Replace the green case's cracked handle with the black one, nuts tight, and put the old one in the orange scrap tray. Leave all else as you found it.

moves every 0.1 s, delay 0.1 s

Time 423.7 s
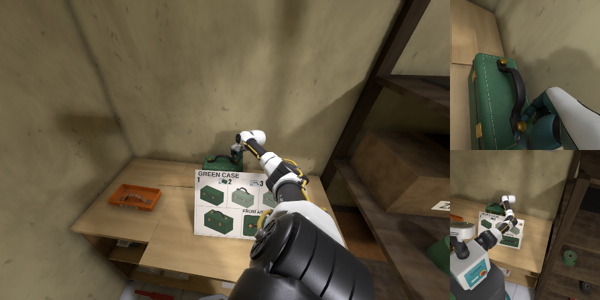C537 R514651433500600500434500575006t515532624i516562626m507544574r490540566l479539559e545589337 E446537

R500498497500524500500m500500497r500500497l501501497
R500497497501530500500i502486495m500500497r500500497
R500498498501534500500t502514496m500500497l501500498
R500498498501538500500t502513496m500500497r500500497l500500498
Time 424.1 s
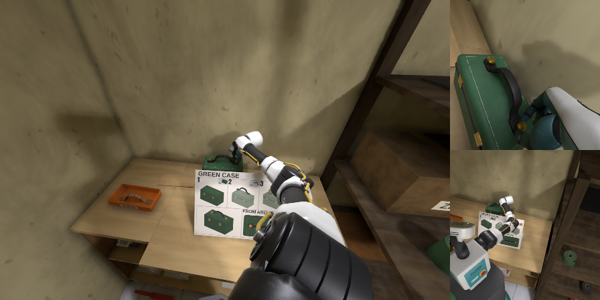C537 R514651433500600500455500589005t515533624i515561626m507544570r490540562l479540556e549592334 E446537

R500498498500542500500
R500498498500546500500m500500497r500501497l500500498
R500498499500553500500
R500498499500553500500m500500497r500501498l500501498
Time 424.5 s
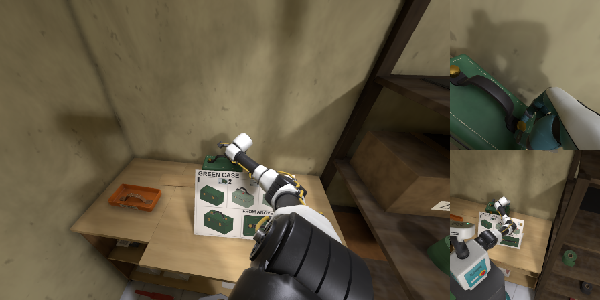C537 R514651433500600500508500600005t515532624i515561625m507544567r490540559l479540554e542599332 E446537

R500497499500545499500
R500497499500537499500m500501498r499501499
R501498498501532499500
R501497498501523499500t505515496i502487496m500501499r500501499l500501499
